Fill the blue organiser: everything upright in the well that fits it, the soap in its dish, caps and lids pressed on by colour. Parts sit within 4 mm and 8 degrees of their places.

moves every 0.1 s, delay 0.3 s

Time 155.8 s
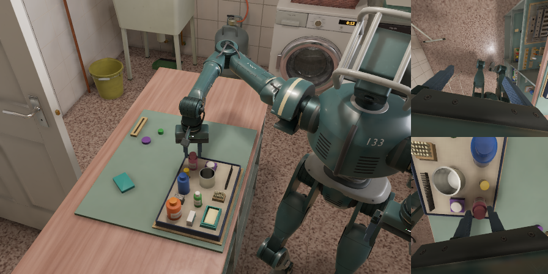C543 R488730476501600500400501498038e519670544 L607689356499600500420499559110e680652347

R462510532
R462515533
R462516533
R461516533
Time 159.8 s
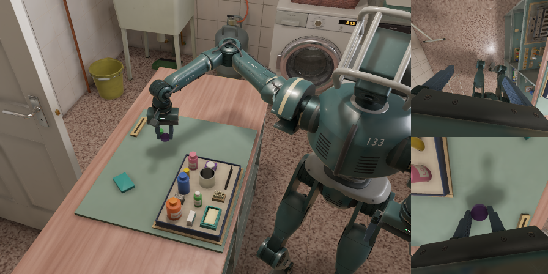C543 R466734499500600501400500502036e524668547 L607689356499600500420499559110e680652347

R543485471e501501501
R543487471500502499500
R542495471
R539506473499501499500
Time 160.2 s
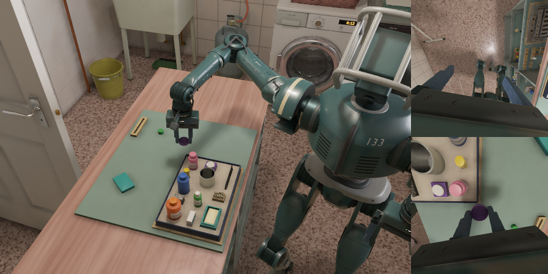C543 R487727485500600501400500505036e526667549 L607689356499600500420499559110e680651347

R528522481499501499500
R515534489
R505532495
R501523499
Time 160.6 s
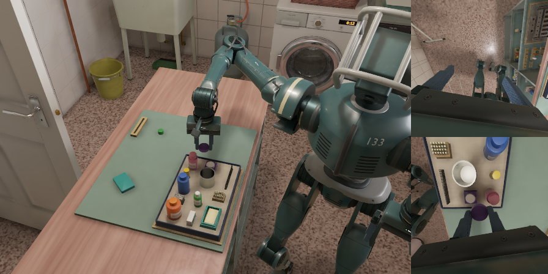C543 R503729475500600501400500507036e523668547 L607689356499600500420499559110e680651347

R500511500
R500503500
hold
hold
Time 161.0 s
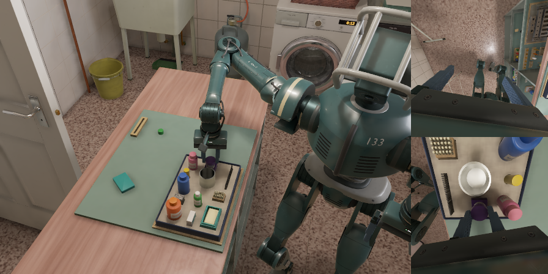C543 R505740474501600500400501507036e521668545 L607689356499600500420499559110e680651347

R500501500
R500502500
R500504500
R499505500
R500505500
R500506500
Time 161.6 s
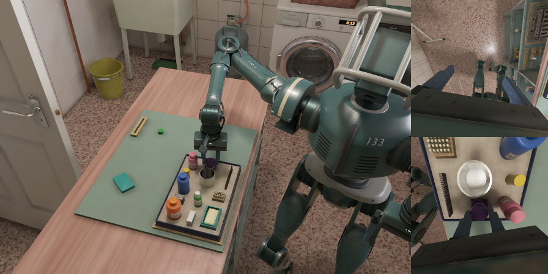C543 R505741474501600500400501507036e520668545 L607689356499600500420499559110e680651347

hold
R500502500
hold
hold
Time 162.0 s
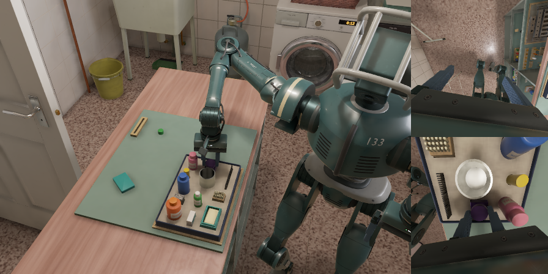C543 R504743474501600500400501507036e520668544 L607689356499600500420499559110e680651347

R500500500
R500503500
R500506500
R500509500
R500512500
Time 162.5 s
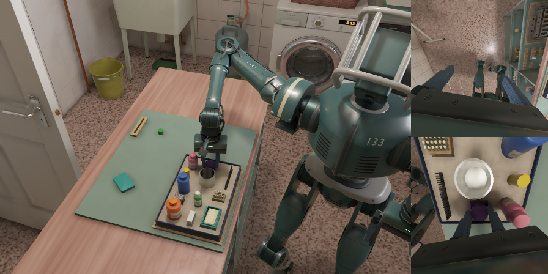C543 R504743474500600500400500507036e520668544 L607689356499600500420499559110e680651347

R500514500
R500517500
R500518500
hold
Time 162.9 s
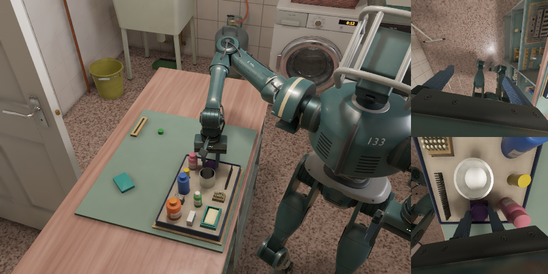C543 R504743474500600500400500507036e519668544 L607689356499600500420499559110e680651347

hold
R500509500e498505499
R500501500500500499511
R500500500
hold
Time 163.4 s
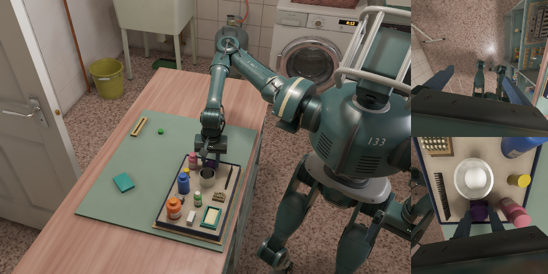C543 R504743474500600500400500507036e520668544 L607690356499600500420499559110e680652347

hold
hold
hold
hold
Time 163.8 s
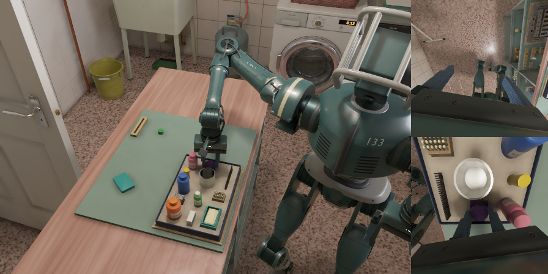C543 R504743474500600500400500507036e520669545 L607689356499600500420499559110e680651347

hold
hold
hold
R500489500
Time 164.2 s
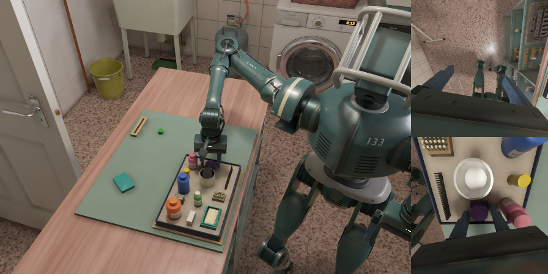C543 R504743474500600500400500507047e520669545 L607689356499600500420499559110e680651347

R500477501
R498465503
R495459507501500500494
R485466517e514500509
R474481528500499500500
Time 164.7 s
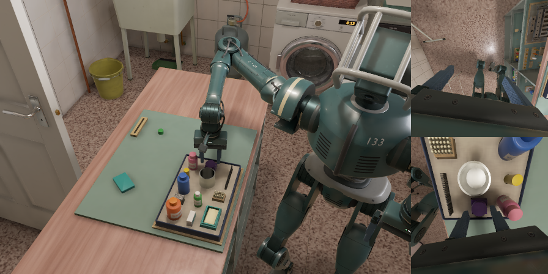C543 R504734474500600500400500507047e522668546 L607689356499600500420499559110e680651347

R468497535500498500500
R467508537500498500500
R466513537
R466514537501498500500e505502503
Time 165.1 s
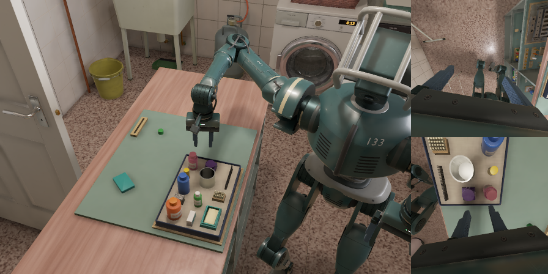C543 R493726487500600500400500505041e530666551 L607689356499600500420499559110e680651347

R466515538
R466515537500498500500
R466514537
R466514537500498501500
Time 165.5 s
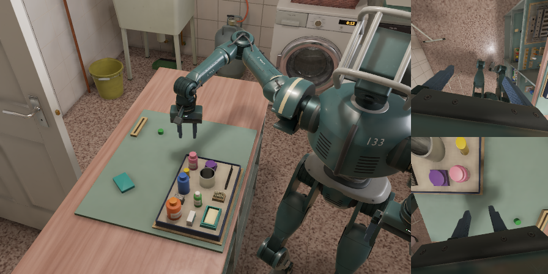C543 R480731501501600501400501503041e533666552 L607689356499600500420499559110e680651347

R467514537e490507496
R467514536501499501500e488509495
R469515532501498501500e485509493
R474515527
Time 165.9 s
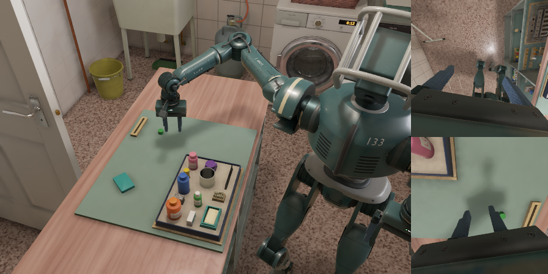C543 R463738519501600500400501501041e530668551 L607689356499600500420499559110e680651347

R483515518500499500500
R491513509
R496508503
hold
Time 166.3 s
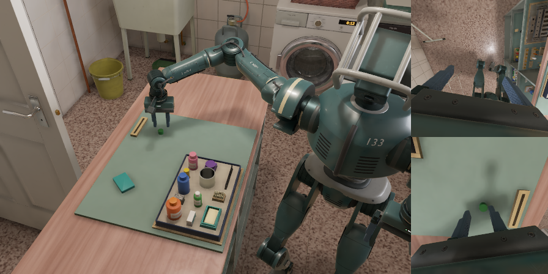C543 R454743529501600500400501499041e524671548 L607689356499600500420499559110e680652347

hold
hold
R500508499
R500516499
R500519500
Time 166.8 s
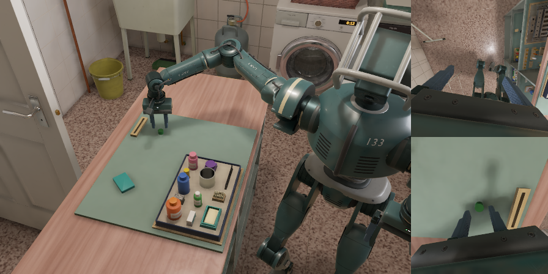C543 R453746530501600501400501499041e523671547 L607689356499600500420499559110e680652347

R500516500500500500477
R500509500
R500503500
R500501500
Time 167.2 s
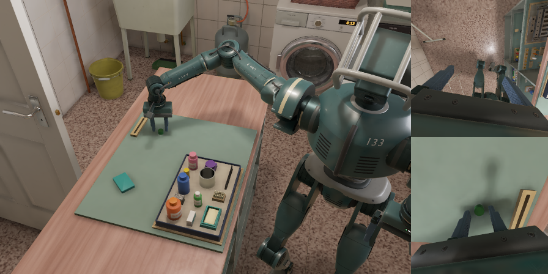C543 R453752530501600501400501499041e521672546 L607689356499600500420499559110e680652347

hold
hold
R500501500500500500494
hold
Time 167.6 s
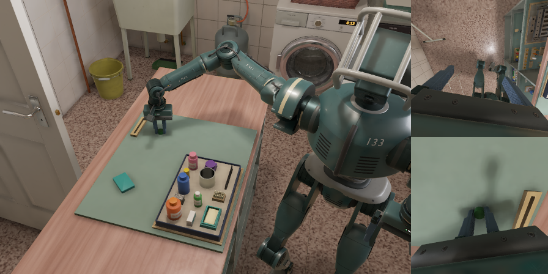C543 R453753530501600501400501499022e521672546 L607689356499600500420499559110e680652347

hold
R502490496
R504479490
R510472478e510496506
R515472465500499500500
R518476456
R520481452500498500500
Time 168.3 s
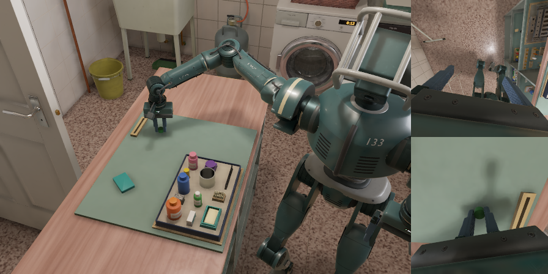C543 R455746525501600501400501499022e524671548 L607689356499600500420499559110e680652347

R520484451
R520486450
R521487450499499499500e487507492
R521487451499498499500e484511490
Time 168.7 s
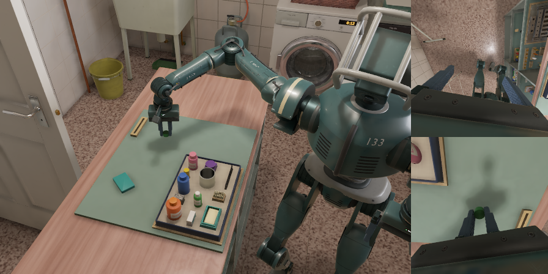C543 R464737505500600501400500496022e524669548 L607689356499600500420499559110e680651347

R520486450500498500500
R521486449500498500500
R521487450
R520487451499499499500
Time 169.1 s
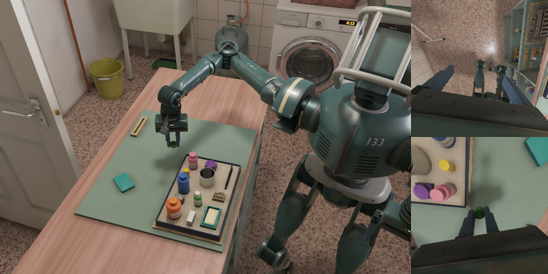C543 R473731483500600501400500494022e517673543 L607689356499600500420499559110e680651347

R520488450499498500500
R521489450500498500500
R521491449
R521495450500499500500
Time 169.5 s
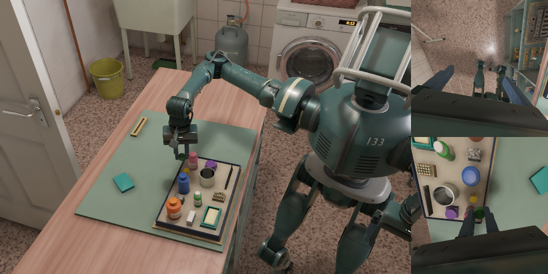C543 R482725462500600500400500492022e506678532 L607689356499600500420499559110e680651347

R519504454
R516513461499499500500
R510518476
R504518490500499500500
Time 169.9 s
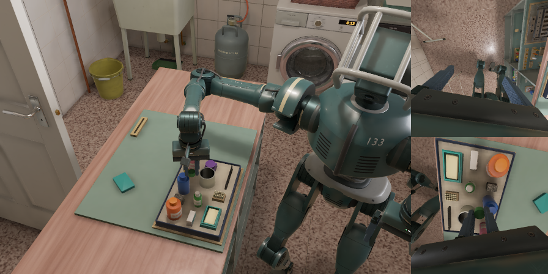C543 R491723440500600501400500490022e495685513 L607689356499600500420499559110e680651347

R501511498
R500504500
hold
R500500500
